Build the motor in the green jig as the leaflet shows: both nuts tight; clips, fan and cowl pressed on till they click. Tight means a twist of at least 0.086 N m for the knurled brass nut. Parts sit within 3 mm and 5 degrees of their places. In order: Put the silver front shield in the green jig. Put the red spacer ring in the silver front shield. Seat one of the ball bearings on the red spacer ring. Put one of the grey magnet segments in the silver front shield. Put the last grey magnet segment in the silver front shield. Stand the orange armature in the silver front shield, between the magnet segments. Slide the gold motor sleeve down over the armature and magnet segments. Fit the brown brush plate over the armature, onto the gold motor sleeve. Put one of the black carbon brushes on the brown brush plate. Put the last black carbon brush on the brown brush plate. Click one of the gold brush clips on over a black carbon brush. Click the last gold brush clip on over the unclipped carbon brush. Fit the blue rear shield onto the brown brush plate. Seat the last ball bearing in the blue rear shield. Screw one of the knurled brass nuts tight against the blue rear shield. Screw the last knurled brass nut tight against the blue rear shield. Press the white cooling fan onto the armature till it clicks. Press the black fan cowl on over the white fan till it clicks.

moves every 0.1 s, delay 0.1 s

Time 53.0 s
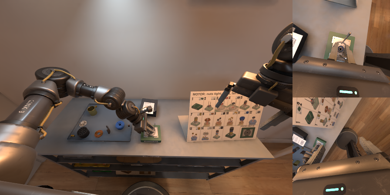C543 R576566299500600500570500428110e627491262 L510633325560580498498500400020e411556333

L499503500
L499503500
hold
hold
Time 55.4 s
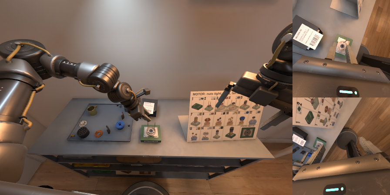C543 R576565299500600500570500428110e627491262 L503608330552585509518499402029e408531329

L462513525495469514500e510485499
L462515525493469513500e512487499
L461518524491468512500
L461520523490468511500
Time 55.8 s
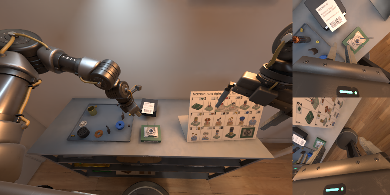C543 R576565299500600500570500428110e627491262 L490612339532593519553499415026e411525328

L462522521490469510500
L463523520489469509500
L465523519488470507500
L470522517489474505500
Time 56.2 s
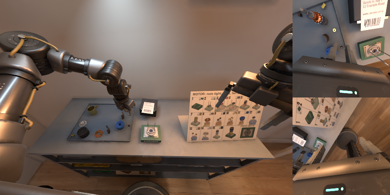C543 R576565299500600500570500428110e627491262 L472622349507599513589500454026e413528330

L477520513492480503500
L484517508495486502500
L492511504497493501500
L496505502499497500500
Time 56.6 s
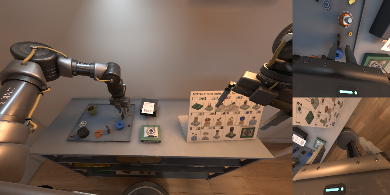C543 R576565299500600500570500428110e627491261 L462631355500600501598500482026e412535331

L499502501
hold
hold
hold
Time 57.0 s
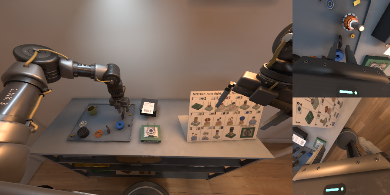C543 R576565299500600500570500428110e627491262 L461632356500600500599500485026e411536331

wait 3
L500502499
L500505499500501500500
L499510499500502500500
L499513499500502500500
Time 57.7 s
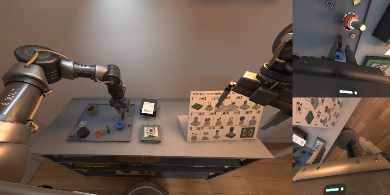C543 R576565299500600500570500428110e627491262 L461634355500600500599500484026e411537331

L499514499
L500512499e505504502
L500508500e503501501
L500503500e503502501
